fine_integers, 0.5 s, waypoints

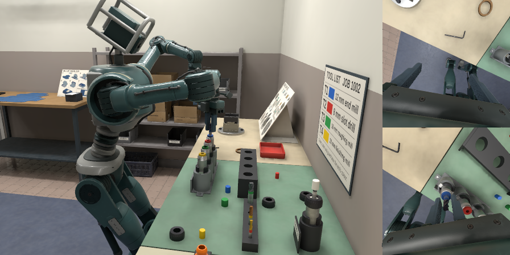R 397 -38 165, 0 0 -100, 62 -79 0, 23. L 341 239 231, 0 0 -100, 0 -100 0, 110. Base. Camera 286 -1251 512, 2 96 -27, 100 -3 0
39733,-3822,16478,-29685,-10212,-15,2272,34096,23944,23076,-31414,-16,-8,11000,0,0,0

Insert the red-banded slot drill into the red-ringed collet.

39778,-4037,19216,-29694,-10199,-27,2204,34097,23946,23078,-31414,-17,-9,11000,-23,-8,-1
